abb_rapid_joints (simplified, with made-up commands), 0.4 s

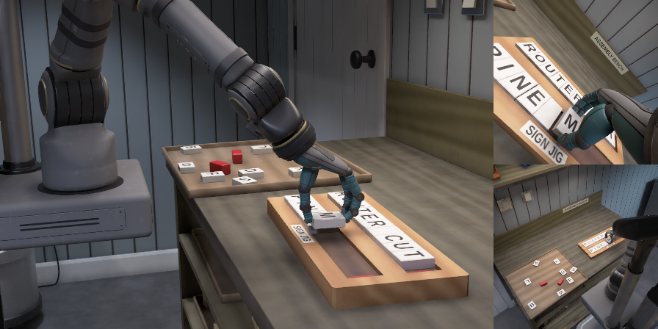R joints 75 30 30 106 32 25 -76, 422 -297 59, 0 0 -100, 100 -5 0, 42, tips 13 10 105, 17 65 105, 4 65 105. Torso joints 518. Base. Camera 99 -1239 369, 20 95 -23, 98 -21 -3
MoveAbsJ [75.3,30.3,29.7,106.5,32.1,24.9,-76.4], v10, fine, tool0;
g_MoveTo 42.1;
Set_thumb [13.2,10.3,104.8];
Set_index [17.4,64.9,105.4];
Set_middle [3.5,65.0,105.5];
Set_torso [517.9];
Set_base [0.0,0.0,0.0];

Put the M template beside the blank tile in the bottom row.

MoveAbsJ [75.7,31.9,30.4,106.9,32.4,23.5,-77.9], v30, fine, tool0;
g_MoveTo 27.3;
Set_thumb [12.2,25.3,102.8];
Set_index [17.8,55.7,103.9];
Set_middle [3.7,59.1,104.2];
Set_base [0.0,0.2,0.0];
